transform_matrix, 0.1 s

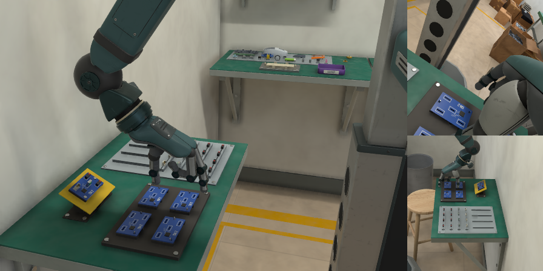R 94 -451 58, -14 1 -99, 6 100 1, 52, tips 15 2 125, 15 95 126, 6 44 74. Base. Camera 673 -253 427, -88 -23 -41, -25 97 0
matrix: -0.989 0.057 -0.138 0.094 0.056 0.998 0.014 -0.451 0.139 0.007 -0.990 0.058; gripper: 0.052; thumb: 0.015 0.002 0.125; index: 0.015 0.095 0.126; middle: 0.006 0.044 0.074
base: 0.000 0.000 0.000

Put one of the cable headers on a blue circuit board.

matrix: -0.988 0.066 -0.138 0.098 0.064 0.998 0.014 -0.485 0.139 0.005 -0.990 0.054; gripper: 0.038; thumb: 0.015 0.012 0.125; index: 0.015 0.083 0.126
